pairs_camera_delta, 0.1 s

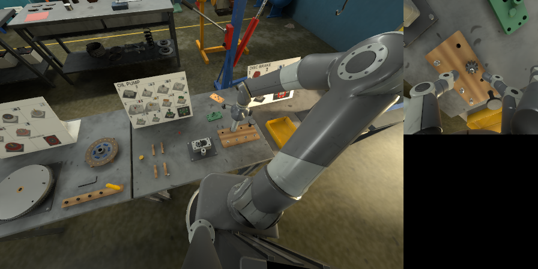R 208 -63 852, 0 50 86, 35 -81 47, 51, tips 0 -38 176, 30 124 157, 0 36 178, -30 122 160. Base. Head 8 60. Camera 791, 0 -50 -87

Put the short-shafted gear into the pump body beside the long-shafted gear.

position x=+0 y=+2 z=+4 rotation rx=+0.1 ry=-0.3 rz=-0.7 grip=+1 thumb thumb_x=+0 thumb_y=+0 thumb_z=+0 index index_x=+0 index_y=+0 index_z=+0 middle middle_x=+0 middle_y=+0 middle_z=+0 ring ring_x=+0 ring_y=+4 ring_z=-4 | base forward=+0 left=+0 turn_left=+0.0 | head pan=+0.0 tilt=-0.1
